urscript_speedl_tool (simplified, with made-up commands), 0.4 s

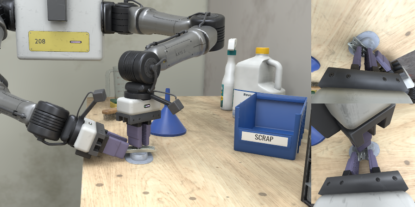R -77 251 748, 90 39 18, 20 0 -98, 27. L -35 236 757, 0 100 0, -71 0 -70, 13. Camera 277, 0 19 98, 100 -2 0

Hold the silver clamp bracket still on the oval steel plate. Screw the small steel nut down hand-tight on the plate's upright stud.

right: speedl(in_tool([0.000, 0.000, 0.000, 0.00, 0.00, 0.00]), a=5)
right: rq_move(196)
left: speedl(in_tool([-0.004, -0.004, 0.013, -0.01, 0.00, 0.89]), a=5)
left: rq_move(230)
